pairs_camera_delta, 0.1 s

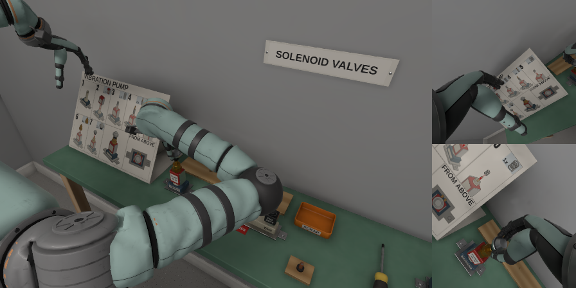R -123 26 778, -1 81 58, 33 -55 77, 26, tips 13 19 104, 20 57 105, 6 59 105. L -357 -169 657, -1 82 58, -34 54 -77, 81, tips 13 10 103, 18 -89 104, 3 -90 105. Base. Camera 617, 1 -81 -58

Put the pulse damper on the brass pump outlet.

R: position x=+1 y=+4 z=+3 grip=-15 thumb thumb_x=+2 thumb_y=+24 thumb_z=-8 index index_x=-2 index_y=-13 index_z=-4 middle middle_x=+0 middle_y=-11 middle_z=-4 | L: position x=+0 y=+0 z=+0 rotation rx=+0.0 ry=+0.0 rz=+0.0
